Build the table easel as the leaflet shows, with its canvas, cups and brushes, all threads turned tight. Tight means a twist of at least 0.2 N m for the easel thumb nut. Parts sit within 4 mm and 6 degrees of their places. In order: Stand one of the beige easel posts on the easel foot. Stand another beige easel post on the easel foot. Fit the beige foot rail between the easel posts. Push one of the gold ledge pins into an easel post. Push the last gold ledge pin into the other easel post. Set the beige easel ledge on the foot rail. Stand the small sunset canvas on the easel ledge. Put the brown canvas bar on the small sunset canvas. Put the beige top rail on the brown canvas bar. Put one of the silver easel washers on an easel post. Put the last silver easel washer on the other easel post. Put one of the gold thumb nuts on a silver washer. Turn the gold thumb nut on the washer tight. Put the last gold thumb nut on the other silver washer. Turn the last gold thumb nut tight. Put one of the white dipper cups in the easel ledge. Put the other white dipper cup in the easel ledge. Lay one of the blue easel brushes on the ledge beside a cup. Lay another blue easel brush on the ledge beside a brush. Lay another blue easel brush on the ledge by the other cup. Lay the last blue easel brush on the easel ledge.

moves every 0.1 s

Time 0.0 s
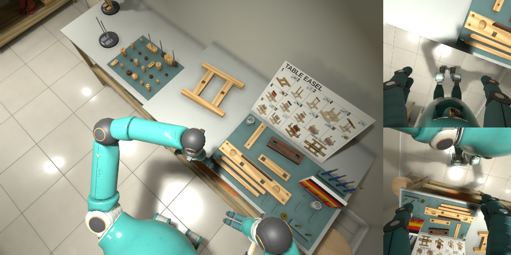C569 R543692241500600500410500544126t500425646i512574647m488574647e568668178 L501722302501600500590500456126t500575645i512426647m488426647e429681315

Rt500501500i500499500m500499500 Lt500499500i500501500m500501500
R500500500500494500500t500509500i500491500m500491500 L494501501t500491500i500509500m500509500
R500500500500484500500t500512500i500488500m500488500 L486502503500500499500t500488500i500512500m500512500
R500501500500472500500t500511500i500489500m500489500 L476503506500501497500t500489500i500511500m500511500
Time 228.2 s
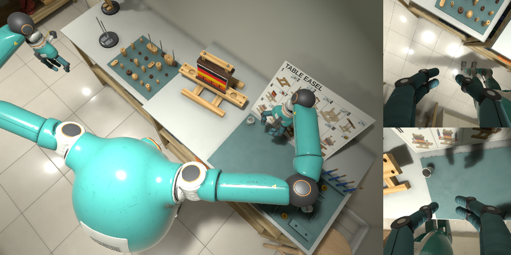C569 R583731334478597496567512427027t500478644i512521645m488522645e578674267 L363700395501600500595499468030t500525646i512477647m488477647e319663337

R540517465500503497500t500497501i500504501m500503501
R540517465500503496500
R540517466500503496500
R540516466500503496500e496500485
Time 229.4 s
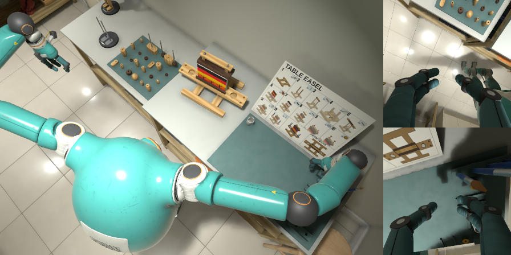C569 R636752288497600499556501417037t500472645i512527647m488526646e575673254 L363700395501600500595499467030t500525646i512477647m488477647e319664337

R537516468500503496500
R532514473500503496500
R522512480500502497500
R513512488500502498500
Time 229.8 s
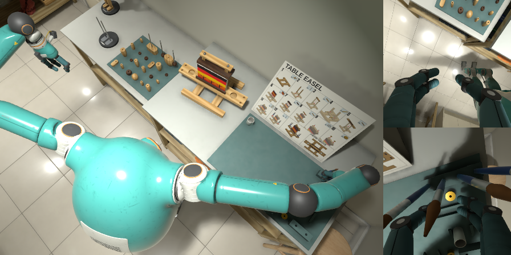C569 R647757278501600499553499415037t500472645i512527647m488526646e578678260 L363700395501600500595500468030t500525646i512477647m488477647e319664337

R505513495
R501511499500500499500
R500506500
hold
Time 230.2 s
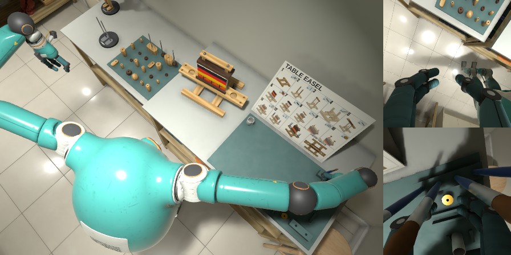C569 R649761276502600499552498415037t500472645i512527647m488526646e579680261 L363700395501600500595500467030t500525646i512477647m488477647e319664337

hold
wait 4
R499508501
R499516501
R499518500
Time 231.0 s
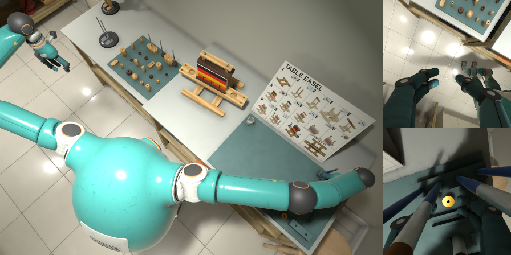C569 R649763277502600499552498415037t500472645i512527647m488526646e579681262 L363700394501600500595500467030t500525646i512477647m488477647e319664337

R500514499501500500500
R500508500
hold
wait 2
Rt500505500i500495500m500495500
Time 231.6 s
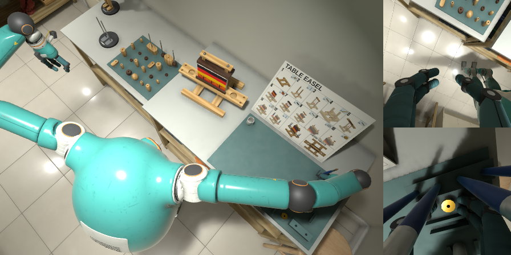C569 R649768277502600500552499415037t500472645i512527647m488526646e580683263 L363700395501600500595500467030t500525646i512477647m488477647e319664337

hold
Rt500505500i500495500
Rt500505500i500495500m500495500
Rt500505500i500495500m500496500
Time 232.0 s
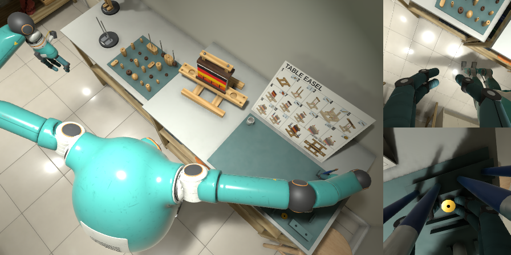C569 R649768277502600500553499415026t500478645i512521647m488521646e580683263 L363700395501600500595500467030t500525646i512477647m488477647e319664337

Rt500503499i500498499m500498499
Rt500510497i500492498m500492498
Rt500502500i500498500m500499500
Rt500506498i500495499m500495499
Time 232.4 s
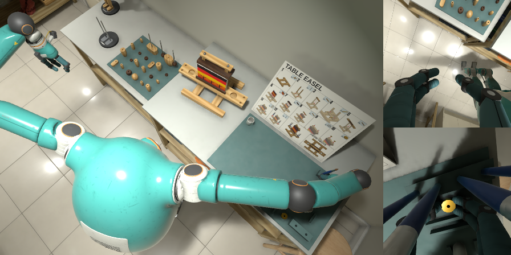C569 R649768277502600500553499415019t500482645i512518646m488518646e580683263 L363700395501600500595500467030t500525646i512477647m488477647e319664337

Rt500510496i500491497m500492497
Rt500511496
Rt500509497i500492498m500493498
Ri500493498
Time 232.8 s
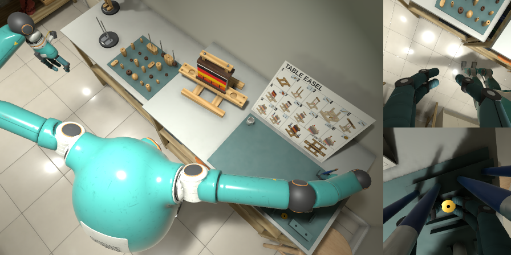C569 R649768277502600500552499415018t500482645i512517646m488518646e580683263 L363700395501600500595500467030t500525646i512477647m488477647e319664337

Rt500508497
Ri500494498
R499495500t500507498m500495498
R499486501500498500500t500506498i500495498
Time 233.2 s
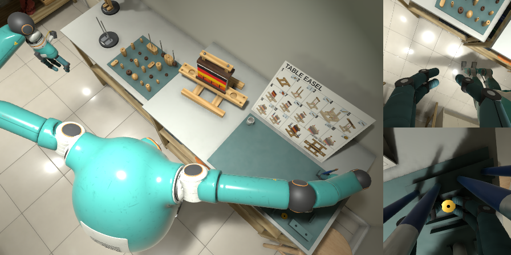C569 R648767277502600500553499415018t500482645i512517646m488518646e580682263 L363700395501600500595500467030t500525646i512477647m488477647e319664337

R496476503501495502500
R489471507502490503500m500495499
R481468513504487505500
R472465518505486508500
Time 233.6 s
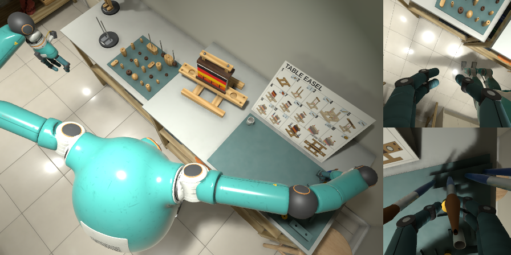C569 R644756280498600503563504422018t500482645i512517646m488518646e577676258 L363700395501600500595500467030t500525646i512477647m488477647e319664338

R466466523507485510500e492490483
R464469526508486510500
R463472529509487510500
R463475531509488509500
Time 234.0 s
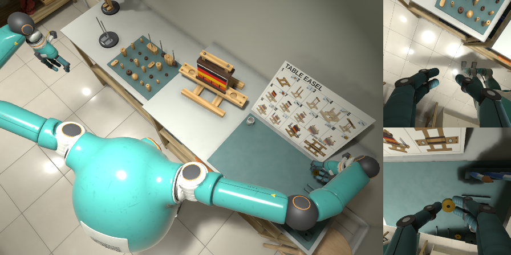C569 R628742291482598512576521439018t500482645i512517646m488518646e574672251 L363700395501600500595500467030t500525646i512477647m488477647e319664338

R463478534509488509500
R463480535509488508500
R463482537510487507500
R464483539510487505500
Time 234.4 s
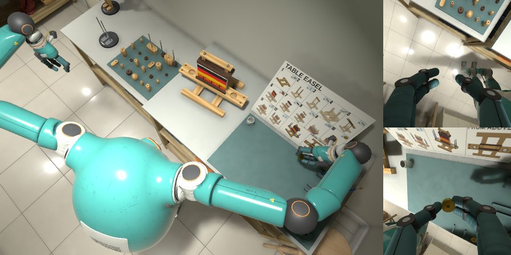C569 R612734307469593520583537458018t500482645i512517646m488518646e573671249 L363700395501600500595500467030t500525646i512477647m488477647e319664338

R465484540510487503500
R465486541510487502500
R466487543509487501500
R467487544509486499500
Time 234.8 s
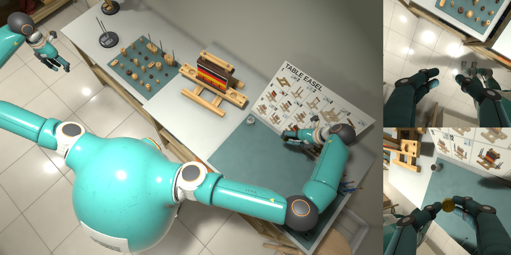C569 R598728323462589526587544478018t500482645i512517646m488518646e574671252 L363700394500600500595500467030t500525646i512477647m488477647e319664338

R467488544508485497500t500505499i500496499
R468488544507484495500
R468486545507483494500
R469486545506483492500m500496499
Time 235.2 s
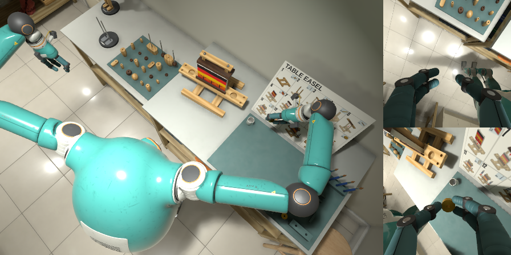C569 R583722345461588526592539507019t500482645i512518646m488518646e577673262 L363700395500600500595500468030t500525646i512477647m488477647e319664338

R469485545504482490500t500505498e506503538
R468484545504481489500t500504498i500497499m500497499e503498543
R468483545503481489500t500503499e500497548
R468482544502480488500i500498499
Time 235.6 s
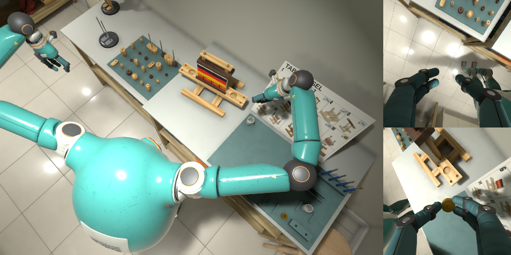C569 R571716362467592522592525531019t500482645i512518646m488518646e578673280 L363700395500600500595500467030t500525646i512477647m488477647e319664338

R468481543501478487500t500504499i500497499
R467479542500477486500t500505498
R466478541499477486500i500496499m500496499
R465476540499475486500
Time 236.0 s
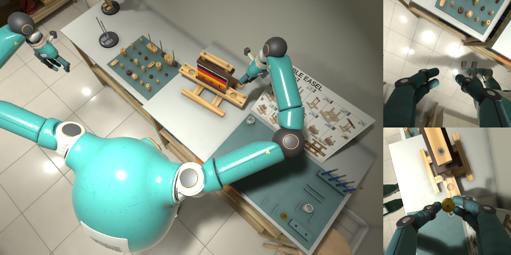C569 R555707383482598512577507564019t500482645i512518646m488518646e572671306 L363700395500600500595500467030t500525646i512477647m488477647e319664338

R466476537498474487500e465483555
R468477533497473487500t500506498m500495498e460481551
R474483526497474489500e464486539
R482491517498479493500i500495499
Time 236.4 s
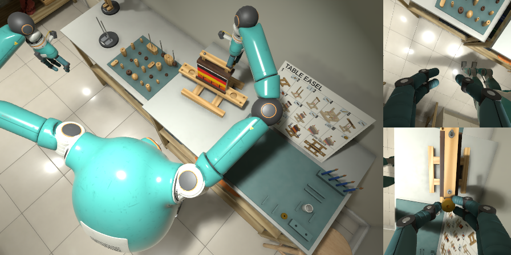C569 R543699396495600504550499586019t500482645i512518646m488518646e556664327 L363700395500600500595500467030t500525646i512477647m488477647e319664338

R492500508499486497500
R497507503500493499500
R500510501
R500506500
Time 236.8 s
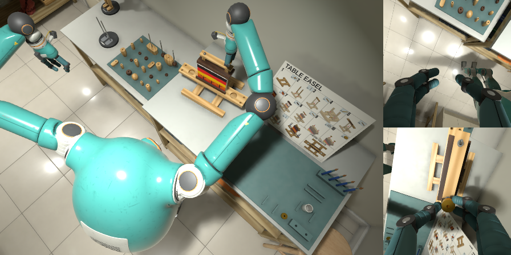C569 R540700399499600502534499594019t500482645i512517647m488518646e554664330 L363700394501600500595500467030t500525646i512477647m488477647e319664338

R500501500500500500500
hold
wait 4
R501504499
R501507499501500500500
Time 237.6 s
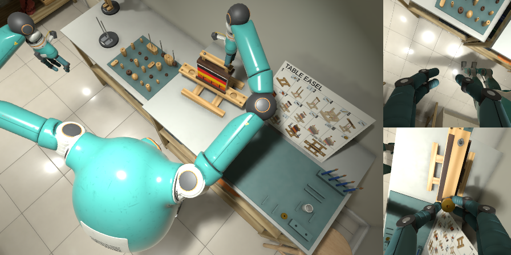C569 R540701399499600502534499594019t500482645i512517647m488518646e554665329 L363700395501600500595500468030t500525646i512477647m488477647e319664338

R501507499
R500505500
R499504500
R500504500
